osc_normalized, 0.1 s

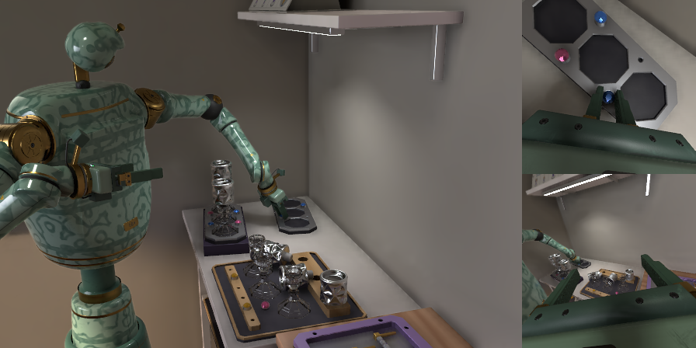R 393 -240 459, 39 92 -8, 92 -38 12, 110. L 324 630 33, 23 41 -88, 87 -49 0, 21. Base. Camera 1095 -1107 784, -42 86 -30, 90 43 -3

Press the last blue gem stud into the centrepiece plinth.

[0.000, 0.000, 0.000, 0.000, 0.000, 0.000, -1.00, -0.001, 0.000, 0.012, 0.000, 0.000, 0.000, 0.99, 0.000, 0.000, 0.000]
